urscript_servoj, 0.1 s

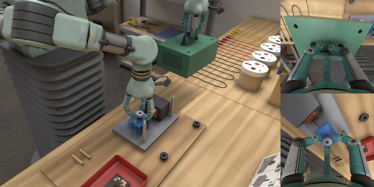R joints 108 6 -119 88 -91 76 -62, 503 7 107, 0 0 -100, 40 -92 0, 36, tips 0 -26 147, 23 13 147, -22 13 147. L joints 121 49 -106 91 -111 121 -60, 501 316 295, 0 0 -100, 50 -86 0, 0, tips 0 4 146, 5 -5 146, -5 -4 147. Torso joints 333. Base. Camera 869 -458 632, -50 63 -60, 77 63 2
servoj([1.8831, 0.1074, -2.0856, 1.5379, -1.5893, 1.3281, -1.0862]) # right
rq_move(191) # right
set_thumb([0.000, -0.026, 0.147]) # right
set_index([0.023, 0.013, 0.147]) # right
set_middle([-0.022, 0.013, 0.147]) # right
servoj([2.1128, 0.8519, -1.8420, 1.5912, -1.9446, 2.1088, -1.0510]) # left
rq_move(255) # left
set_thumb([0.000, 0.004, 0.146]) # left
set_index([0.005, -0.005, 0.146]) # left
set_middle([-0.005, -0.004, 0.147]) # left
set_torso([0.333])
set_base([0.000, 0.000, 0.0000])

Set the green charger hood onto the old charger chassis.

servoj([1.8840, 0.1095, -2.0852, 1.5422, -1.5907, 1.3264, -1.6984]) # right
rq_move(190) # right
set_index([0.022, 0.013, 0.147]) # right
set_middle([-0.023, 0.013, 0.147]) # right
servoj([2.1156, 0.8508, -1.8425, 1.5897, -1.9442, 2.1119, -1.0531]) # left
rq_move(169) # left
set_thumb([0.000, -0.026, 0.123]) # left
set_index([-0.030, 0.017, 0.111]) # left
set_middle([0.031, 0.018, 0.110]) # left
set_base([0.000, 0.000, 0.0002])
